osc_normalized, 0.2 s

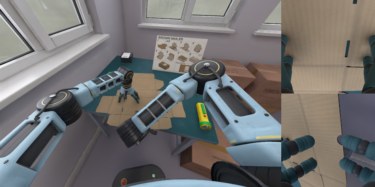R 351 -42 39, 48 -21 -85, -78 33 -53, 31, tips 19 -24 109, 19 24 109, -19 24 109, -19 -24 109. L 558 4 14, 1 0 -100, 22 98 0, 112, tips 19 67 131, 19 -66 131, -19 -66 131, -19 67 131. Base. Head -9 47. Camera 127 -13 533, 67 -11 -73, -16 -99 0

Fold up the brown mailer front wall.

[0.002, -0.002, -0.036, 0.000, 0.000, 0.000, 0.44, 0.000, 0.000, 0.000, 0.000, 0.000, 0.000, 0.000, 0.000, 0.000, 0.000, 0.000, 0.000, 0.000, 0.000, 0.000, 0.000, 0.000, 0.000, -0.83, 0.000, 0.000, 0.000, 0.000, 0.000, 0.000, 0.000, 0.000, 0.000, 0.000, 0.000, 0.000, 0.000, 0.000, 0.000, 0.000, 0.000]
